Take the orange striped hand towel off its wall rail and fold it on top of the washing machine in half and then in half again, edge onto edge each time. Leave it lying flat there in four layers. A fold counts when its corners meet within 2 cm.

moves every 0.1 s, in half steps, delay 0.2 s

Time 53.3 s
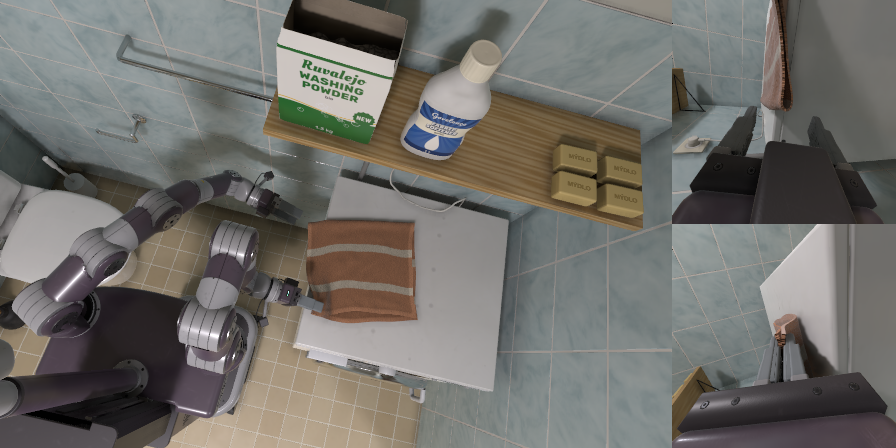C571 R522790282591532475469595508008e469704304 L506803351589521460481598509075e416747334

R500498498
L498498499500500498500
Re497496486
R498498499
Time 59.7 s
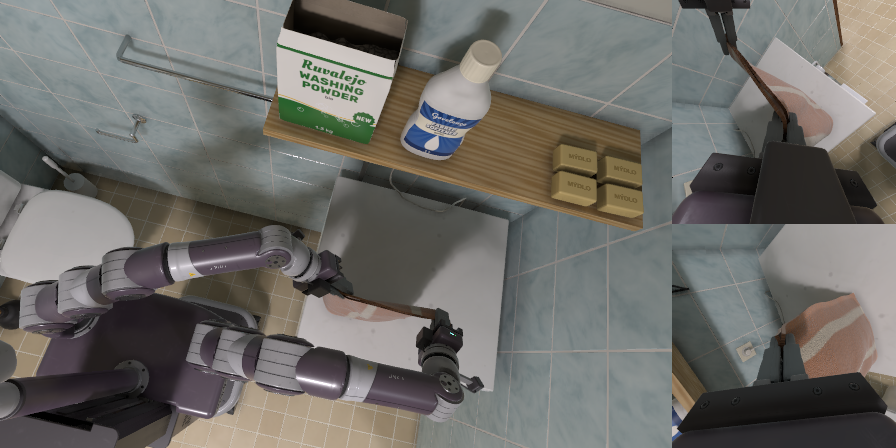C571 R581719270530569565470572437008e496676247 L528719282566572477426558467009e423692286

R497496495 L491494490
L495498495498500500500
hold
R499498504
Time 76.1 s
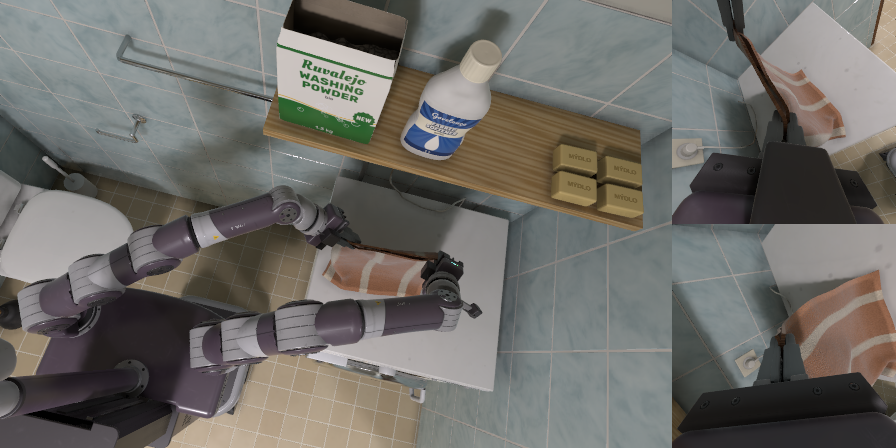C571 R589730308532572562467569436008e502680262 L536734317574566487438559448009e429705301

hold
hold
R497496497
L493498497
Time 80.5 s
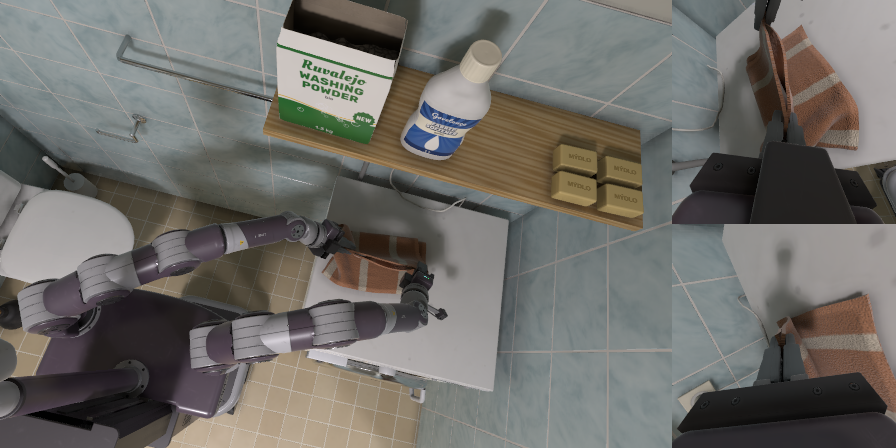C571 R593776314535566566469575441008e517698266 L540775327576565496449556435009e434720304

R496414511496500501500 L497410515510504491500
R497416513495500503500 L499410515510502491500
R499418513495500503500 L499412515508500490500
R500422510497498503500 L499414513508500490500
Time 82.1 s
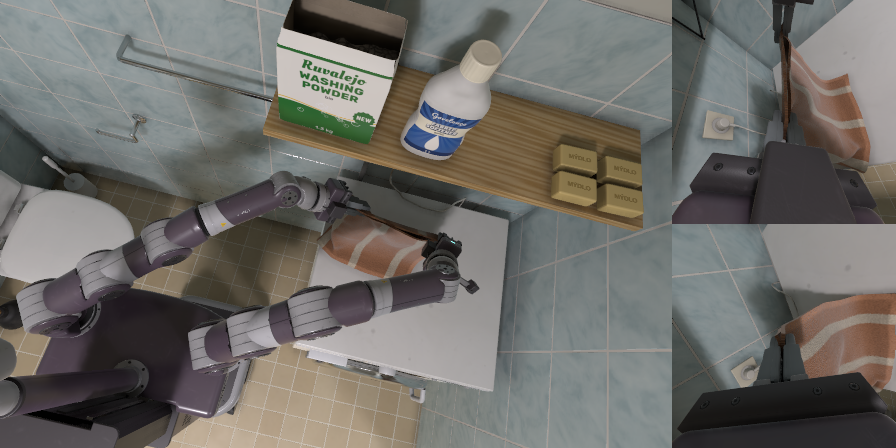C571 R593738322532572562467570436008e508686269 L543733339586552503459571442009e431715308

hold
hold
hold
hold
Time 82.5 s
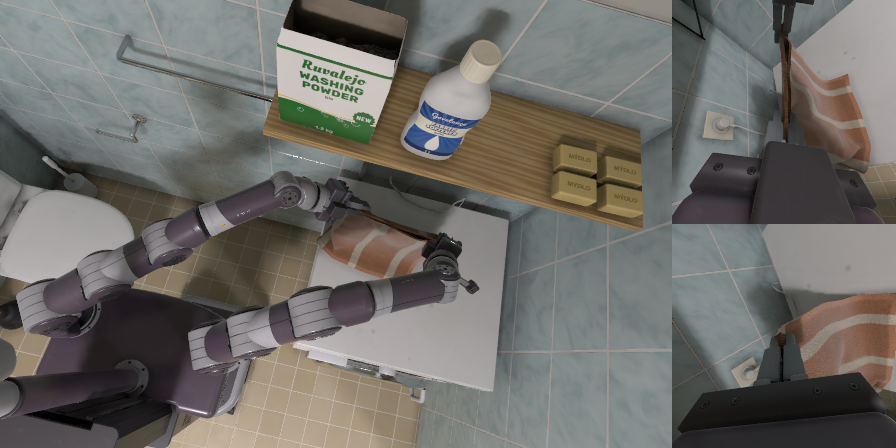C571 R593738322532572562467570436008e508686269 L543733339586552503459571442009e431715308

hold
hold
hold
R497488495 L494490493498498499500
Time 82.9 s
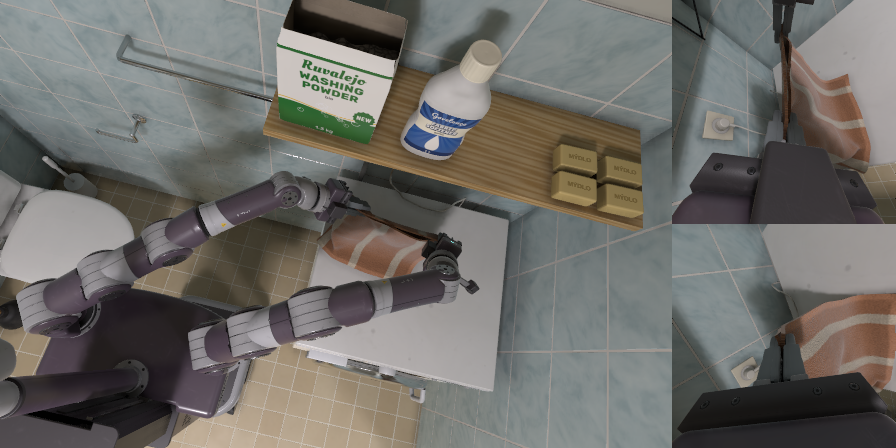C571 R594738322532572562467570436008e508686269 L543734339586552503459571442009e431715308

R496476491 L493482487494496499500
R494456485 L491468478487496499500
R493442479 L486456468481494498500
R490436465498500500500 L483452455474492502500
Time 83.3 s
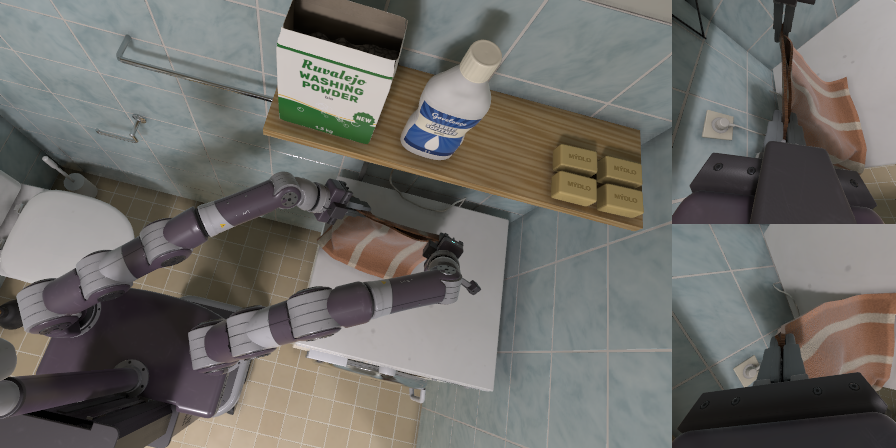C571 R593734320532572562467570436008e507685268 L542730337586552502461568438009e430712307

R487438454496500501500 L480452443470492505500
R486450440497500503500 L477462429470494511500
R481466428495500503500 L475474418469494516500
R479478421493500504500 L473482410470494519500
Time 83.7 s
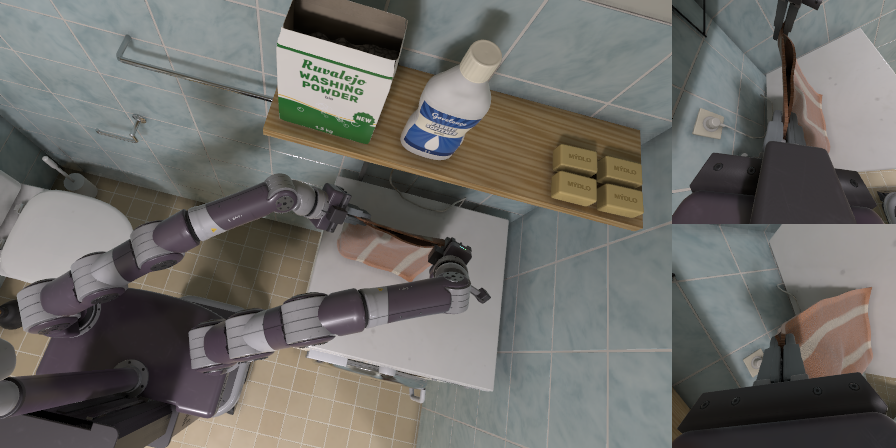C571 R591722311532573560466568435008e505682264 L539721325583555496463552423009e428705302

R476486415491500504500 L468488407470494521500
R475490411489498505500 L467494405472494523500
R475494409489498507500 L469498404472492523500
R475498411491500506500 L471498410474488522500
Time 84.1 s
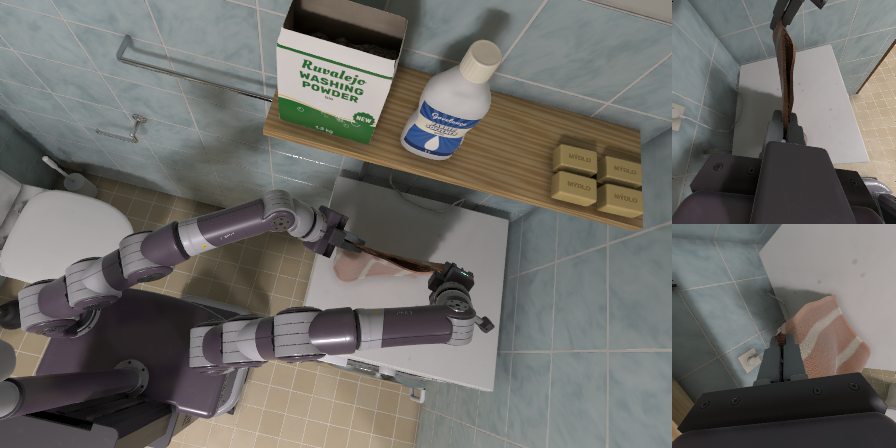C571 R586718291529578555464562430008e501678258 L533718303573567487461525411009e426698294

R476500415491500504500 L472500416476488520500
R479500427493500504500 L475500428481490517500
R482500442495500503500 L478500441487492513500
R487502460 L486500458490494509500
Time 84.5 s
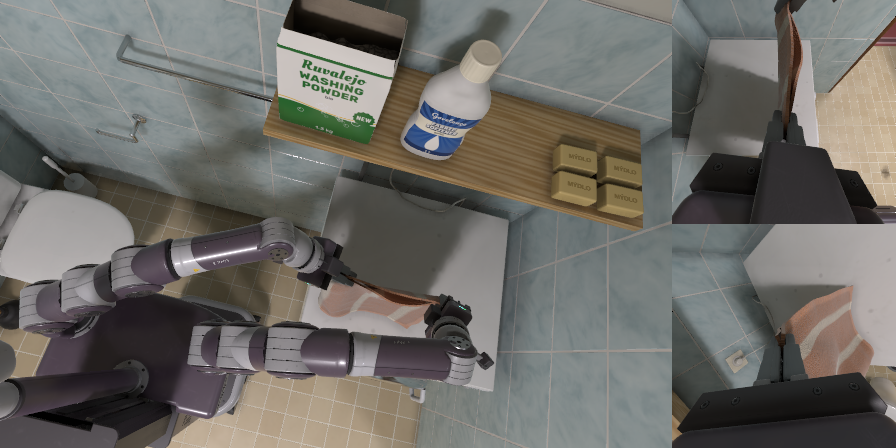C571 R582718274527582551462557428008e498677252 L529718286565574482467506406009e425694287

R492500473 L489500472493498506500
R494498485498500500500 L492498483497500503500
R496498493 L493498489
R495498497 L495498495498500500500
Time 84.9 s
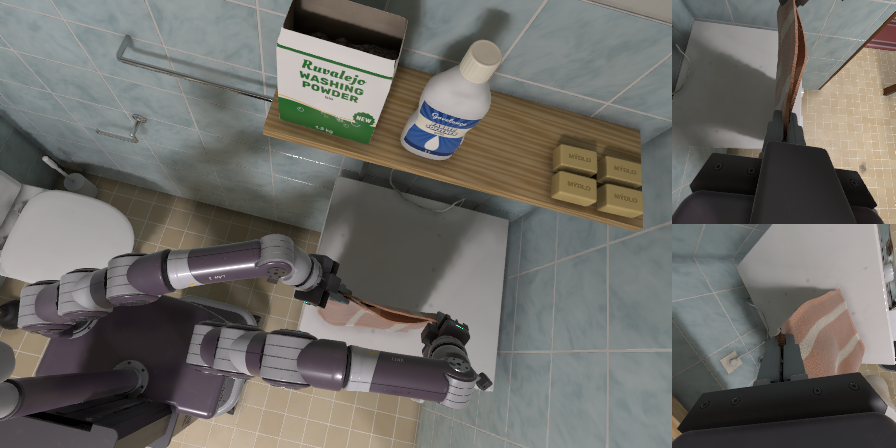C571 R581718269526583550461556427008e498676250 L527718280563575480469501405009e425693284

hold
R498498499 L496500501
hold
hold
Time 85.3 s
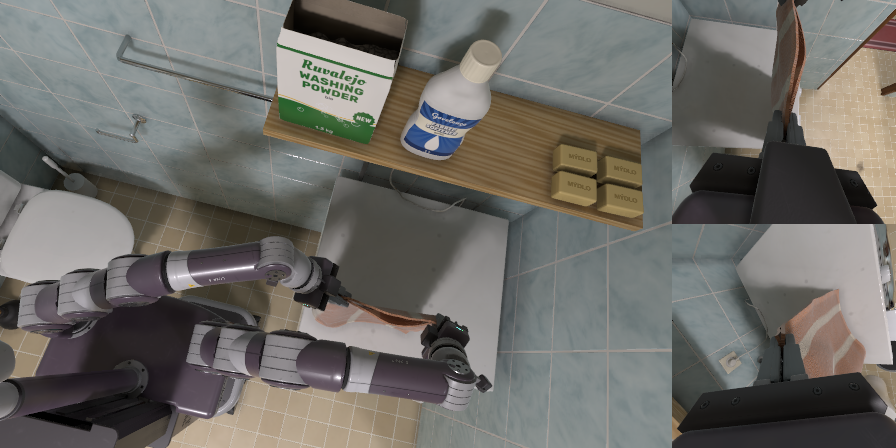C571 R581719268526583550461556427008e498676249 L527718280562575480469500405009e425693284

hold
hold
hold
hold
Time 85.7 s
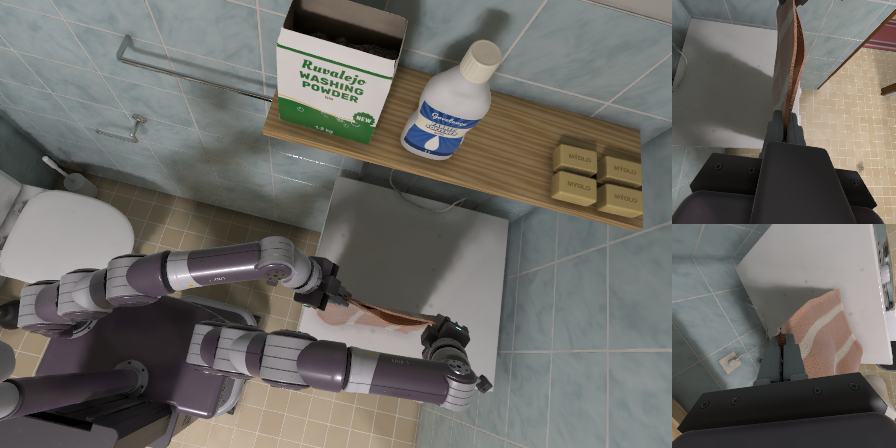C571 R581719268526583550461556427008e498676249 L527718280562575480469500405009e425693284

hold
hold
hold
hold
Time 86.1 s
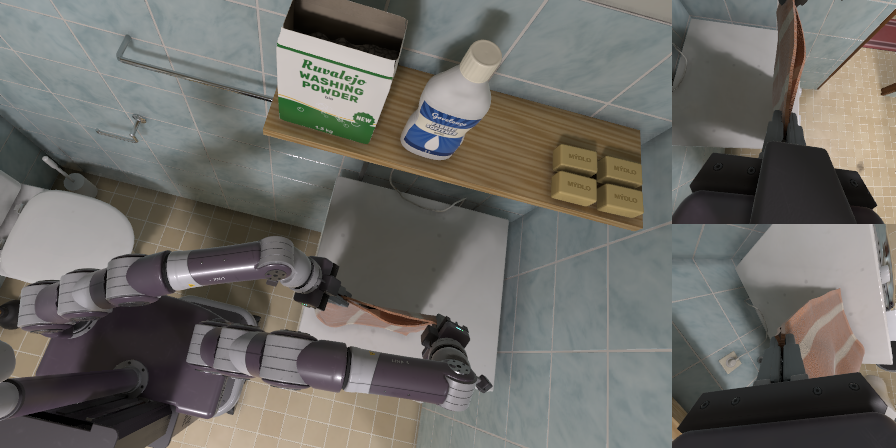C571 R581719268526583550461556427008e498676249 L527718280562575480469500405009e425693284

hold
hold
hold
hold
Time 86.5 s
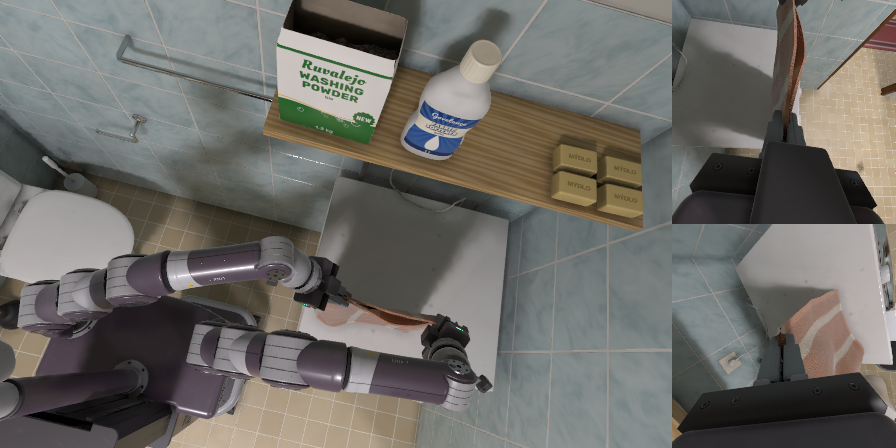C571 R581719268526583550461556427008e498676249 L527718280562575480469500405009e425693284

hold
hold
hold
hold
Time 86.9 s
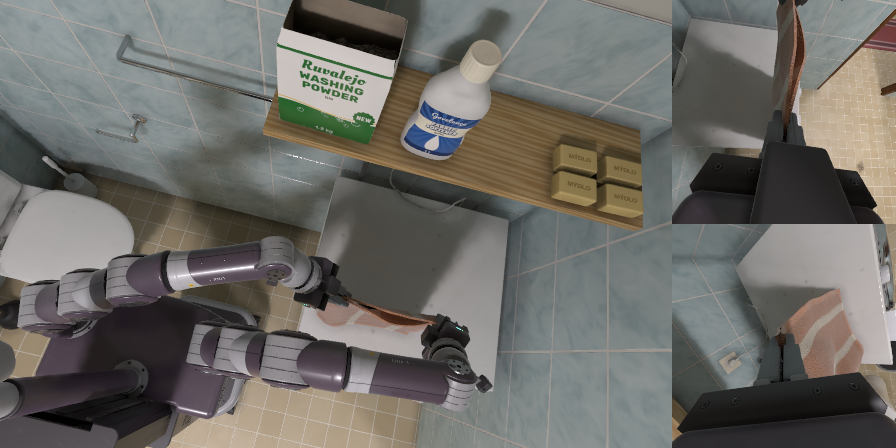C571 R581719268526583550461556427008e498676249 L527718280562575480469500405009e425693284

hold
hold
hold
hold
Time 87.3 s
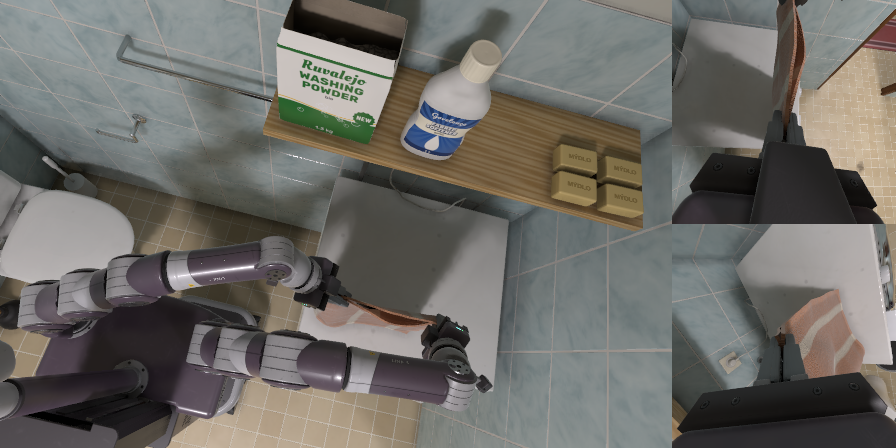C571 R581719268526583550461556427008e498676249 L527718280562575480469500405009e425693284

hold
hold
hold
hold
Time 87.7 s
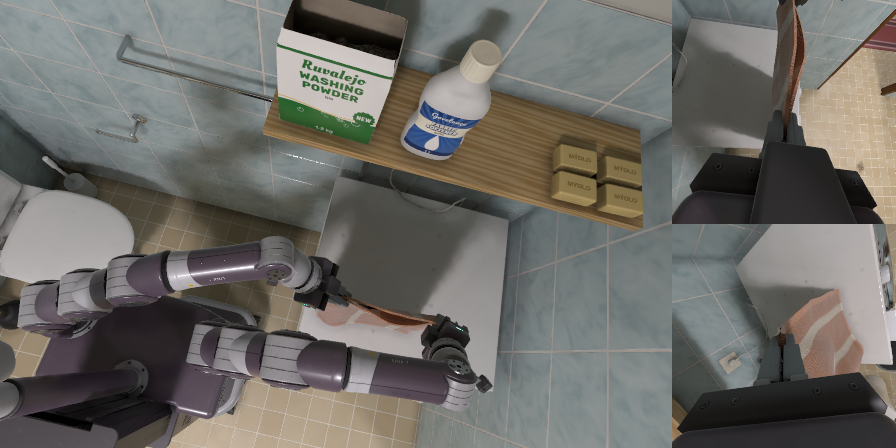C571 R581719268526583550461556427008e498676249 L527718280562575480469500405009e425693284

R495498503 L495500503
R492498508 L491502506
R489500513 L486504509500500498500
R484502518502500500500 L482506512499500496500
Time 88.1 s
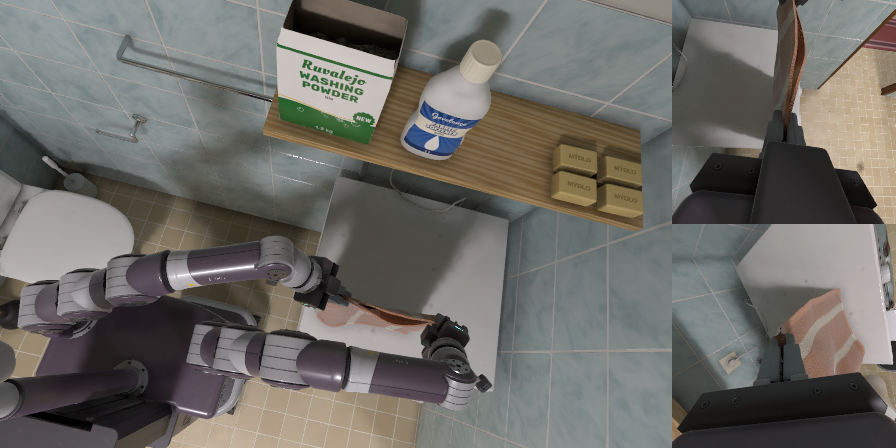C571 R580719269526583550461556427008e497676250 L527719281562575480469500405009e424692284

R483504524 L481508517499502496500
R486504528501500498500 L482510521
R492510529503500497500 L489516523501502498500
R499512529 L499518523503502497500
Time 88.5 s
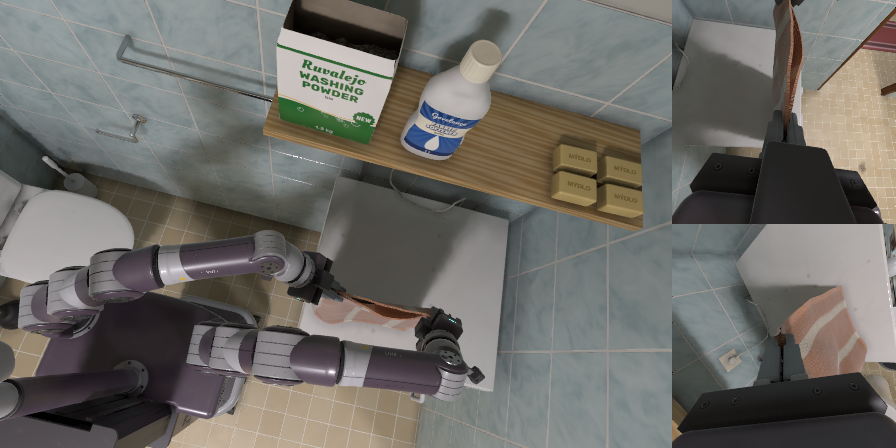C571 R577720275527582551462558428008e494674252 L524721285564574479468500405009e419687285

R509516529504500499500 L508518525503504497500
R516516531506500499500 L515520529505504495500
R520516534505500497500 L520518532507502494500
R522514534505500497500 L522516532507502494500
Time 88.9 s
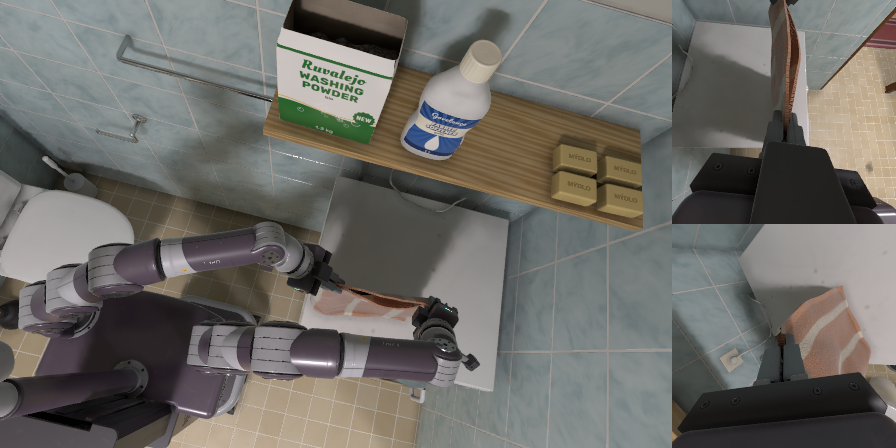C571 R579724280527580553462560429008e495675253 L526725290565573479466504406009e420689288

R522514534505500497500 L524514533506502492500
R526514533505500497500 L527512535508500492500
R526514533505500497500 L527514535510500491500
R526516531 L527514535510502489500
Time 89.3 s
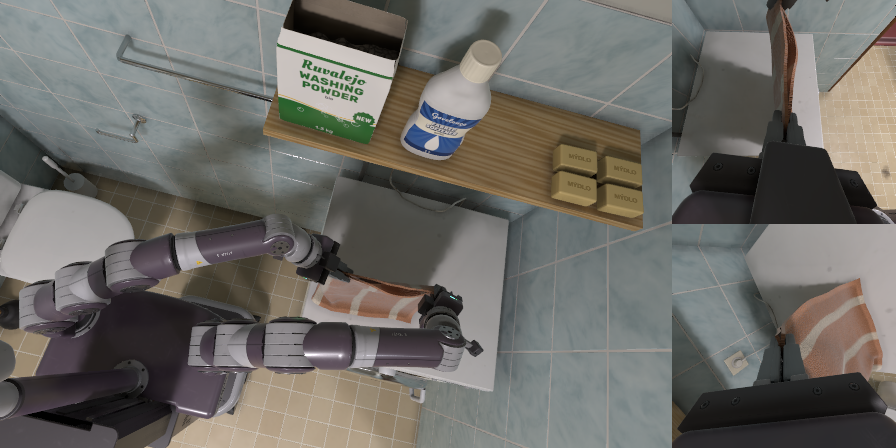C571 R586728289529577556464563432008e500678256 L532729298569570483465512407009e425695291

R523516529503500497500 L525516535510502489500
R523514528505500497500 L524516533510500491500
R520514524 L521514528511500493500
R517510519 L518512525509500494500
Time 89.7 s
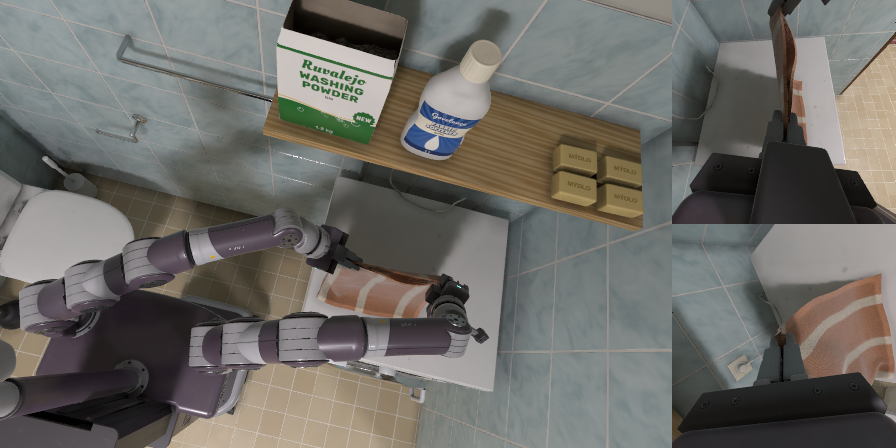C571 R592732295530575559465566433008e505682258 L538733306573567487465521409009e429702294

R509506512501500498500 L512508518507500494500
R504502507 L505504511
R500500502 L499500502
R498498499502502500500 L496498499502500500500
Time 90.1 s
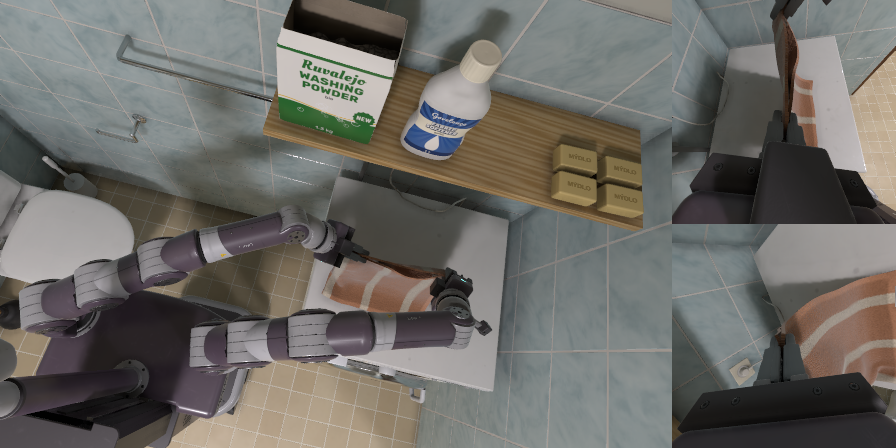C571 R595733298531575559466566434008e508684259 L541735309575566490465525410009e432708296

hold
R498496499
hold
hold
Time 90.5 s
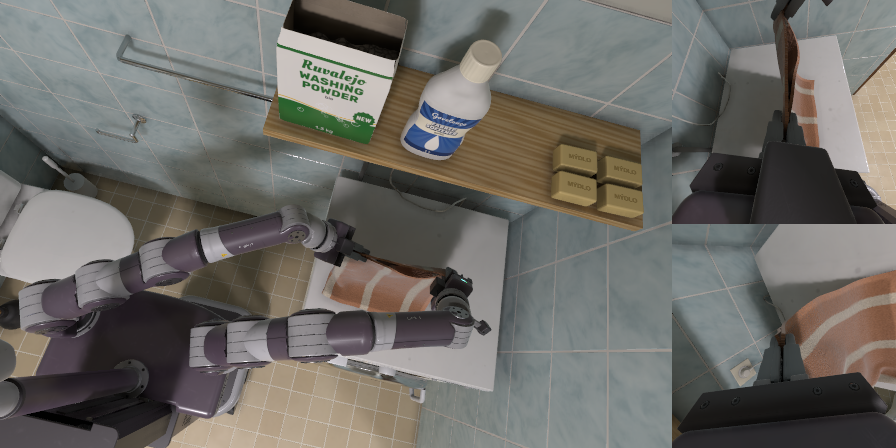C571 R595734298531574559465567434008e508684259 L541735309574566490465526410009e432709296

hold
hold
hold
hold
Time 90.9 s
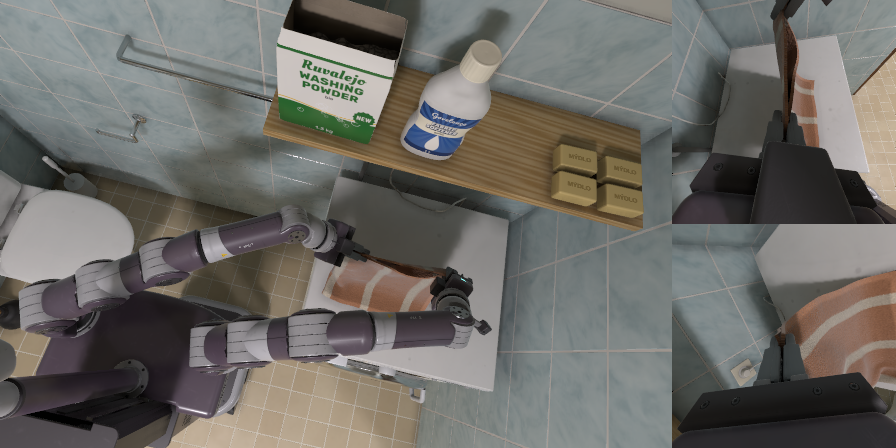C571 R595734298531574559465567434008e508684259 L541735309574566490465526410009e432709296

hold
hold
R498504500 L499504502501500498500
R499512504 L500512508503502495500
